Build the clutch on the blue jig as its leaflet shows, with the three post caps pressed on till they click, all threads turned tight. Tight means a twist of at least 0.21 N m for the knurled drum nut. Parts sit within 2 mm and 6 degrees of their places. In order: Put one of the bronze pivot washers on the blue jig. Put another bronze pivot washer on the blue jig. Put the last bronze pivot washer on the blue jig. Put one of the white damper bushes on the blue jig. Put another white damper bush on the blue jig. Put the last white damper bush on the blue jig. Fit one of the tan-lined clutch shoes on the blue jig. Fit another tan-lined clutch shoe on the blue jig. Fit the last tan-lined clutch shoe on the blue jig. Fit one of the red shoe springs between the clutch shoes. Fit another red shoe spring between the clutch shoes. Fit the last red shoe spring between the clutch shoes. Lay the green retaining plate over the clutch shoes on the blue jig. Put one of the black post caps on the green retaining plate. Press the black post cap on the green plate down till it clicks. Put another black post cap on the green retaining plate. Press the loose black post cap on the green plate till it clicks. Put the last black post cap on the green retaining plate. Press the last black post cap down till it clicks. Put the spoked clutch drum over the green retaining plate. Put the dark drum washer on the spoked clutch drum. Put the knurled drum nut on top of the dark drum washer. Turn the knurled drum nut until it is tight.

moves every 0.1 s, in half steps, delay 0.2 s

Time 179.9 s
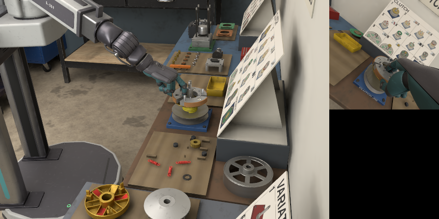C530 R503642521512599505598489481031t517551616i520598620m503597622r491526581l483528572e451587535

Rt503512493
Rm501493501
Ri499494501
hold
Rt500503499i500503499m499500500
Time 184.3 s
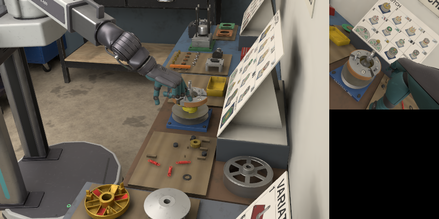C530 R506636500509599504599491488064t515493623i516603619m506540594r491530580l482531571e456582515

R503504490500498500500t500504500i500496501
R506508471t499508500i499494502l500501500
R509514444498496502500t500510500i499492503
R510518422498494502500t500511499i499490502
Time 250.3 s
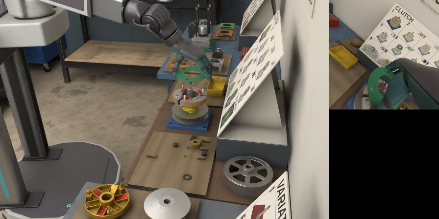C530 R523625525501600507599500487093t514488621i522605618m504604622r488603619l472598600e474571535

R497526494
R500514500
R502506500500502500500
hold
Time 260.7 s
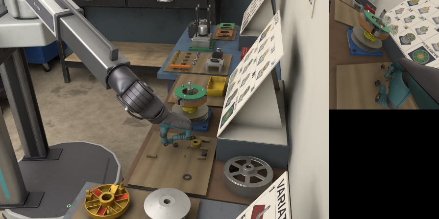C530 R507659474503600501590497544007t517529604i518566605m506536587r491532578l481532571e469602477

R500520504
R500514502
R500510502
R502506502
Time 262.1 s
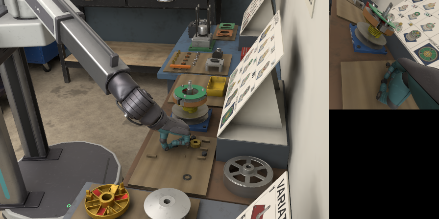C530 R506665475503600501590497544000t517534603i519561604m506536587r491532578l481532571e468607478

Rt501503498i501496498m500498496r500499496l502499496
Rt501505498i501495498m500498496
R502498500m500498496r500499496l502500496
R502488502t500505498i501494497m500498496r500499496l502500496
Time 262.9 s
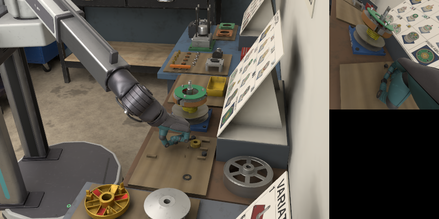C530 R507662475503600501590497544000t518535603i519560604m506533581r492530573l483531564e468605478

R536412560500474502500m500499496r500499496
R548422581500470502500m500499496r500499496l500500498
R556438594500468500500m500500496r500500496l500501499
R559454602502468500500
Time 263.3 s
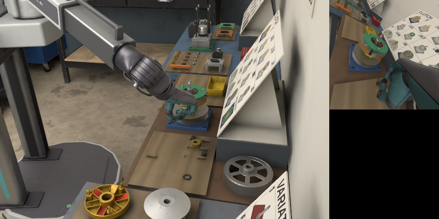C530 R512643485502600501582497558000t518535604i519560604m507532575r492528568l483530559e474589483

R559468602502470500500
R554482590502476500500m500501498r500500497l501500500
R544494575502482500500
R533506554500490500500
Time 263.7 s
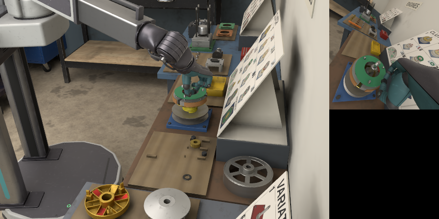C530 R525633507502600502566497575000t518535604i519560604m507532572r492529566l483531557e488580497

R523512535500494500500
R510514519
R503512506
R502506500
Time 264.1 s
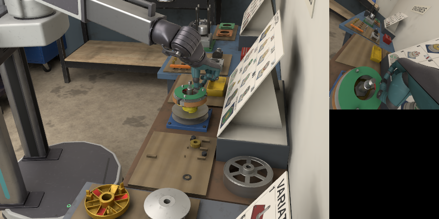C530 R531635518502600502560498580000t518535604i519560604m507533570r492528565l483531556e497580507

hold
hold
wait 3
Rt499506496m500500499
hold
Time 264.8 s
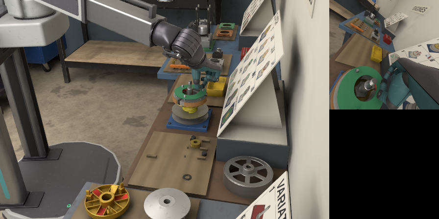C530 R531636518502600502560497580000t518535604i519560604m507533570r492528565l483531556e497581507

hold
Rt501505497
R502502500
R504504500
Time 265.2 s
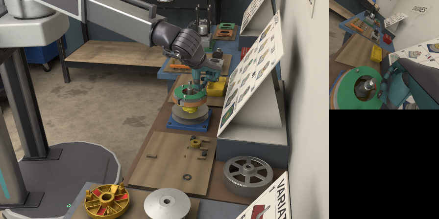C530 R531636518502600502560497580000t517535604i519560604m507533570r492528565l483531556e497581507

R502508500
R500512500
R500512500
R502508500
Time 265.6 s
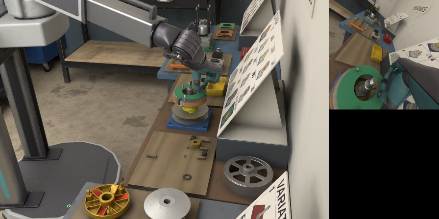C530 R531637518502600502560497580000t518535604i519560604m507533570r492528565l483531556e498582507

hold
hold
Rt500504498i501495498
Rt500501499i500498499r500500499l500500501
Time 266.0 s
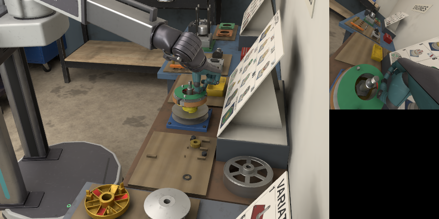C530 R532638518502600502560497580000t518535604i519560604m507533570r492528565l483531556e498583507

Rt500499500i500501500r500500501l499500500
Rr499500500l501500500
Rt500498500r500500499l501500500
Ri500501500r500500499l501500500
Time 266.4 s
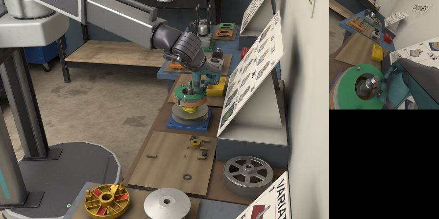C530 R531638518502600502560497580000t518535604i518561605m507533570r492528565l483531556e498583507

Rt500496501i499503500
Rt500494501i499506501m500500505r500500503l500499503
Rt500496500i499504500m500501511l499500509
Rm500502508r499502509l500500507
Rm500501505l499502510
R500492500m500501506r500501505
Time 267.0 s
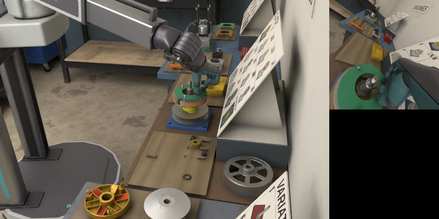C530 R532638518502600502560497580005t518529604i518566605m507533574r492528567l483530559e498584507

R500484502r500501503
R502482504m500501505r500501503
R505484505m500501503l501501502
R507490511l501501502
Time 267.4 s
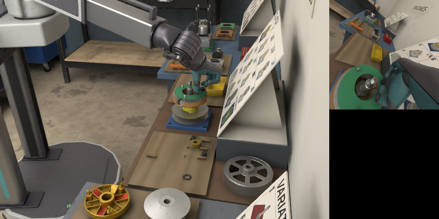C530 R531637518502600502560497580007t518529604i518567605m507534582r492530575l482531568e498582507

R508498515m499501502
R508502517m499501502
R508504513m500502501l500500501
R505508507m500501501
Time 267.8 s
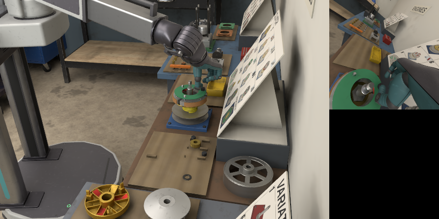C530 R533635520502600502560497580007t518529604i518567605m507535585r492531578l482532570e498580509

R502514502
R502516500
R502518500
R502520502
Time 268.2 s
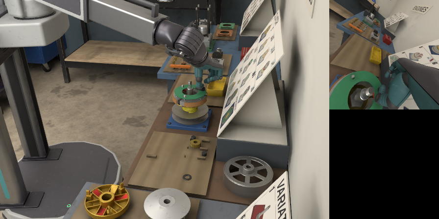C530 R533636522502600502560497580007t518529603i518567605m506536587r492531578l482532570e499582511

R502524502
R504524501
R504524501t500498505
R504524503t500497506
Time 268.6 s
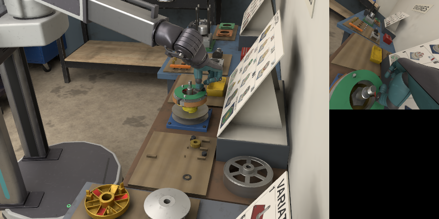C530 R533637521502600502561498580006t517530600i518567605m506536587r492531578l482532570e499583511

Rt500497507
Rt500496508
Rt500496509
R506520503t500495509
R506508503t501495510
R504490501t500494509
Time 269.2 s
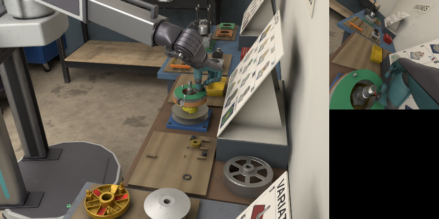C530 R533637521502600501561498579005t517531599i518567605m506536587r492531578l482532570e499583511

R501470494502504500500t500495508
R494454481502510500500
R482456454502522498500t500502497
R475472427502534498500t500504495
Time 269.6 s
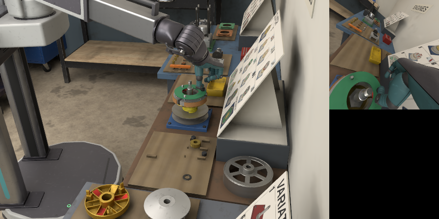C530 R534635522501600501561498579009t518527608i518567605m506536587r492531578l482532570e499579511

R471496409502546500500t500504495
R470520403502556500500t500502497
R471542409500560500500
R472558417500560500500
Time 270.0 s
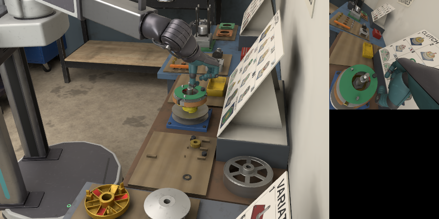C530 R529627509503600502576496565009t517528606i518567605m506536587r492531578l482532570e489574502

R477572430500556500500
R483582446498552500500
R490580465498542500500
R494570483498530498500
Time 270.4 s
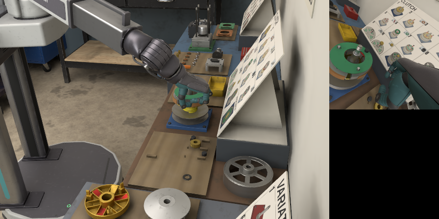C530 R522639488503600503598496521007t517529604i518567605m506536587r492531578l482532570e478585495

R499554492498520500500
R502538498498512500500
R502524500498506500500
R500512502
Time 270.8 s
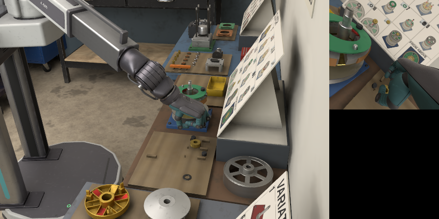C530 R520654483504600501600496497007t518529604i518567605m506536587r492531578l482532570e474597497

hold
R502502502
hold
hold
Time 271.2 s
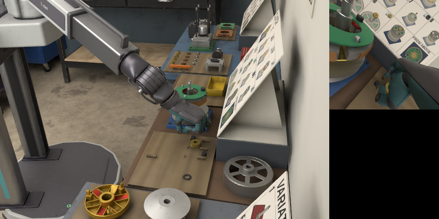C530 R520658483504600500600496494007t518529604i518567605m506536587r492531578l482532570e474600498

hold
R502510504
R503522508
R503526508
R503526506
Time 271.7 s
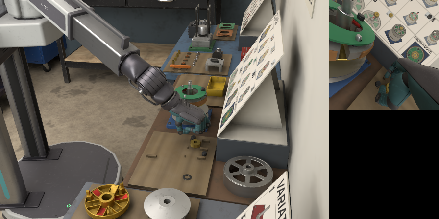C530 R521659483504600500600496494007t518529604i518567605m506536587r492531578l482532570e475601498

R502520504
R502516502
R500512502
R500508502
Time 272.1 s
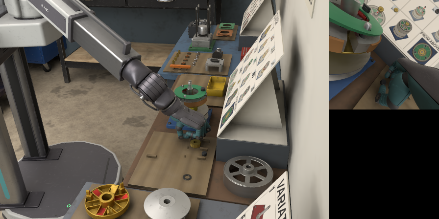C530 R521664484504600500600496494007t518529604i518567605m506536587r492531578l482532570e475606499

hold
Rt500502500i500497499m500500499r500500499l501500500
Rt501506498i501493497m500499496r500499496l501500497
Rt501510496i502489495m500498496l502499496
Rt501508498i501492497m500498496r500499496
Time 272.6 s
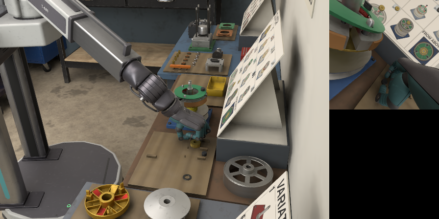C530 R521665484504600500600496494006t517530603i518567604m506536587r492531578l482532570e475607499

R502502500t501505500i501497500m500498496r500499496l502499496
R504500498m500498496r500499496l501499496
R502492498t500505499i500497500m500499496r500499496
R502478500t500506498i500495498m500499496r500499496l501499496
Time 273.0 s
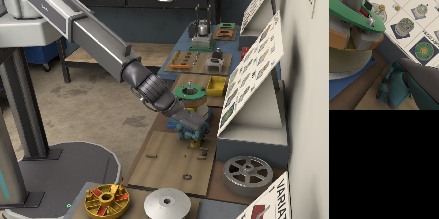C530 R521665484504600500600496494000t518534602i519560602m506534582r492530574l483531566e475607499

R501458506t499504498i500496498m501499496r500499496
R498442514500502500500t500504498i501495498m501499496r500499496l501500497
R492424531500504500500m500499496r500499496
R488414550500504500500m500500497r500500496l500501499
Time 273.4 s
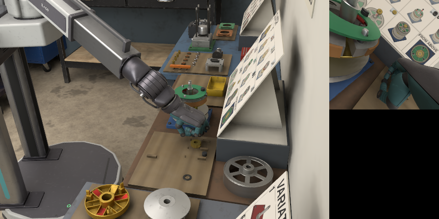C530 R521661484504600500600496494000t518535603i519561604m507532577r492529570l484530561e475603499

R486416562500504500500t501505498m500500497l500501499
R484426566500504500500i501494497r500500497l500501499
R484444562t501506497m500501498r500500497l500501499
R487462554502502500500m500501498
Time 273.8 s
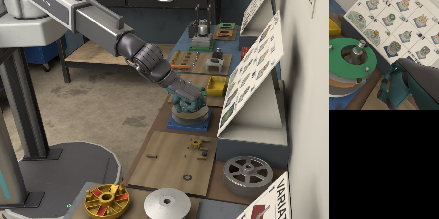C530 R518643494504600500599496491000t517535604i519561604m507532573r492528567l483530558e471587510

R491484539
R495502525
R499510512
R502510504
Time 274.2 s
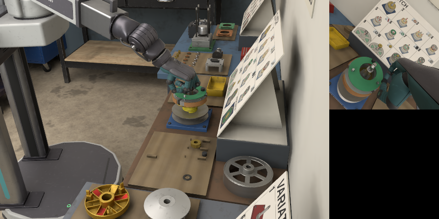C530 R515634506504600500599496489000t518535604i519560604m507533570r492528565l483531557e466579521

hold
hold
hold
hold
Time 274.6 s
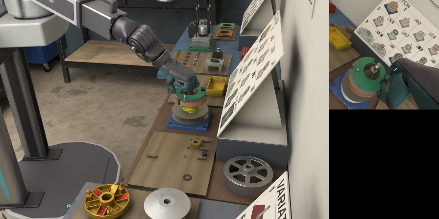C530 R515635507504600500599496489000t518535604i519560604m507533570r492528565l483531557e466581522

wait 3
R502502500
R504502500
R504504501
R504508501
R502510500
R500508500
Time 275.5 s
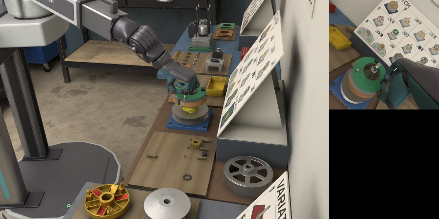C530 R515636507504600500599496489000t518535604i519560604m507533570r492528565l483531557e467581522

R500508500
R502510500
R502508500
hold
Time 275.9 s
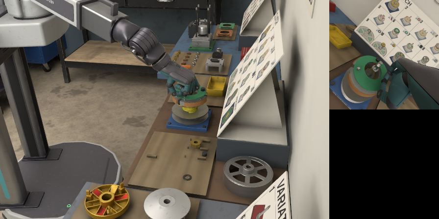C530 R515638507504600500599496489000t518535604i519560604m507533570r492528565l483531557e467582522

hold
Rt500503499i500497499
Rt500500501i500499500r499500500
Rt500499500i500501500r499500500
Rr501500500
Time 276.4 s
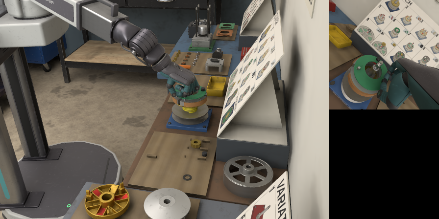C530 R515638507504600500599496489000t518535603i519561604m507533570r492528565l483531557e467583522

Rt500498500i500501500r501500500
Rt500498500i500501500
Rt500494502i499504501
Rt500495500
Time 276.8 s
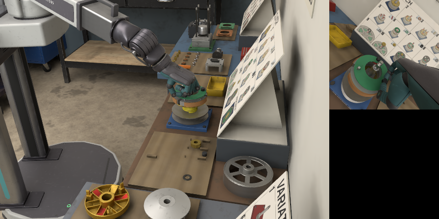C530 R515639507504600500599496489000t518534603i518562604m507533570r493528565l483531557e467583522

Rt500496501m500500502r499500501l500500501
Rt500498500i500501500
R502496502
R502488502l500500501
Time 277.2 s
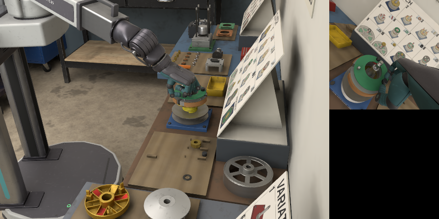C530 R515639507504600500599496489004t518530604i518566605m507533570r493528565l483531557e467583522

R504484500t500501500m500501505r500500503l500500502
R506484499m499502509l500500508
R510488501m499502509r499502506l500500505
R516494502m500501505r499502506l500501508
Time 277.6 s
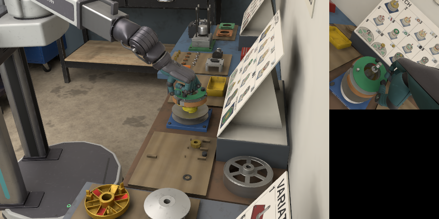C530 R515636507504600500599496489006t518529604i518566605m507533573r492528567l483531558e467581522

R520498500m500501503r500502506l500501505
R518502500m500501503r500501503l500501504
R512506501t500499500r500501503l500501502
R506512499m500501503l500501502
